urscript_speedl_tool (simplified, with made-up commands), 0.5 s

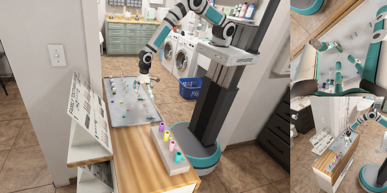R 30 567 954, 0 100 -1, -96 0 -28, 57, tips 0 -37 147, 113 -37 129, 21 30 147, -22 29 146, -113 -37 129. Base. Camera 632, 5 53 85, 100 -9 0

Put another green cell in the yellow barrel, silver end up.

speedl(in_tool([-0.004, 0.000, 0.012, 0.01, -0.01, -0.02]), a=5)
rq_move(162)
set_thumb([0.000, 0.000, 0.000])
set_index([0.000, 0.000, 0.000])
set_middle([0.000, 0.000, 0.000])
set_ring([0.000, 0.000, 0.000])
set_little([0.000, 0.000, 0.000])
set_base([0.000, 0.000, 0.000])
